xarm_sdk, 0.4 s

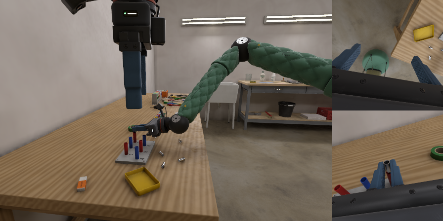R 895 -553 83, 92 -34 -20, -34 -94 2, 13. L 831 -50 325, 0 0 -100, 0 -100 0, 110. Camera 802 251 371, -6 -97 -25, -100 6 0
right.set_servo_cartesian([894.5, -553.5, 83.3, 175.4, -78.2, -15.4])
right.set_gripper_position(97)
left.set_servo_cartesian([831.0, -50.3, 324.7, -179.8, 0.1, 0.0])
left.set_gripper_position(850)

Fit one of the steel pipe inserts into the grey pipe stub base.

right.set_servo_cartesian([894.9, -553.3, 77.1, 174.4, -79.7, -14.5])
right.set_gripper_position(0)
left.set_servo_cartesian([830.8, -50.2, 324.8, -179.8, 0.1, 0.0])
